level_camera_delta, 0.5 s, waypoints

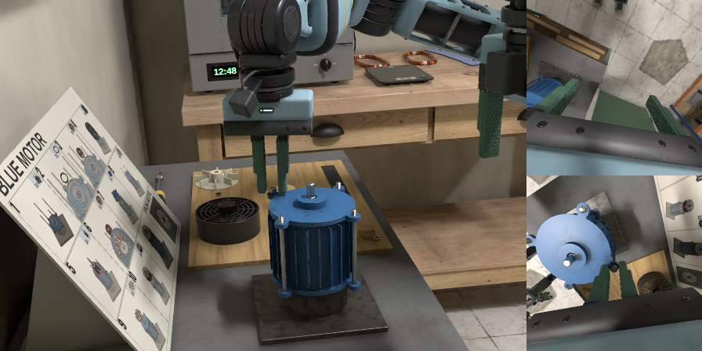R -6 312 769, -1 100 0, -99 -1 12, 16. L 248 228 579, 0 100 0, 29 0 -96, 110. Base. Camera 479, -2 36 93, 100 6 0

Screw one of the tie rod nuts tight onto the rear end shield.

R500498500500395499500 L500500500 B500500500
